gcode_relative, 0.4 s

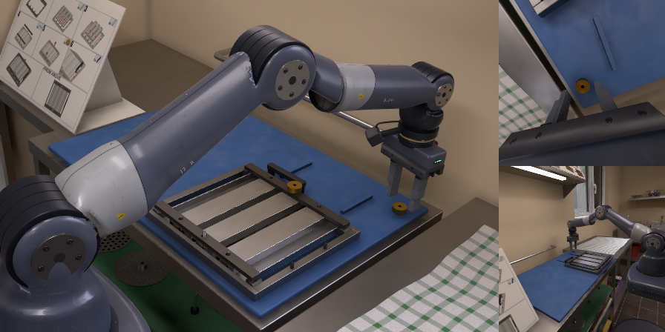R 704 -113 51, 0 0 -100, 17 99 0, 46. Base. Camera -200 -623 694, 60 61 -51, 73 -68 5

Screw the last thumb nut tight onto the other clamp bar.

G91 G1 X0.5 Y1.0 Z-18.1
